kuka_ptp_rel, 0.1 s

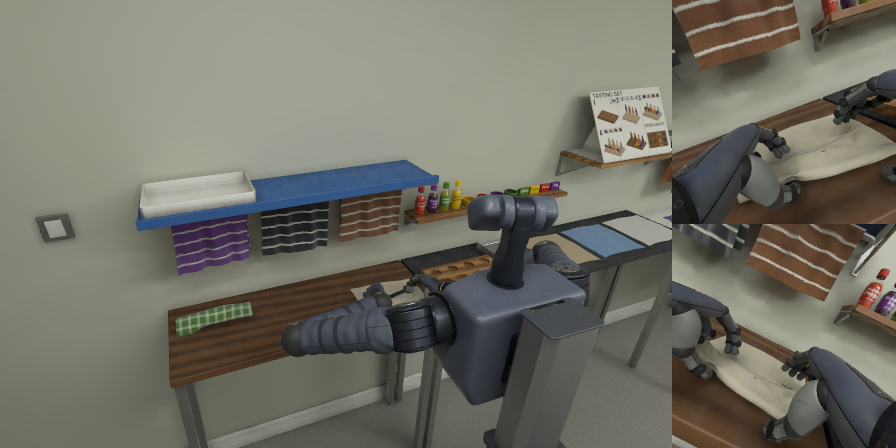R joints 73 40 -109 123 -8 -69 114, 517 -57 885, 43 28 -86, 89 3 46, 75, tips 15 1 124, 21 91 125, 4 91 125, -13 92 122, -28 93 108. L joints 54 44 -83 119 2 -57 100, 532 63 874, 30 -39 -87, -95 -2 -32, 45, tips 16 -18 125, 24 -78 125, 7 -78 125, -10 -40 66, -21 -39 60. Torso joints 683. Base. Camera -568 616 1816, 84 -29 -45, -32 -95 -1

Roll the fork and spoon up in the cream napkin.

R: PTP_REL {A1 -0.17, A2 0.50, A3 -0.32, A4 -0.03, A5 -2.11, A6 0.78, A7 1.42}
R: GRIP(90.0)
R: SET_thumb({thumb_x 0.1, thumb_y -2.2, thumb_z -0.1})
R: SET_index({index_x 0.0, index_y 1.1, index_z 0.0})
R: SET_middle({middle_x 0.0, middle_y 1.5, middle_z 0.0})
R: SET_ring({ring_x 0.0, ring_y 1.6, ring_z 0.0})
R: SET_little({little_x -0.1, little_y 1.3, little_z -0.6})
L: PTP_REL {A1 1.04, A2 -0.69, A3 -0.10, A4 -0.37, A5 2.79, A6 -1.49, A7 -1.18}
L: GRIP(50.3)
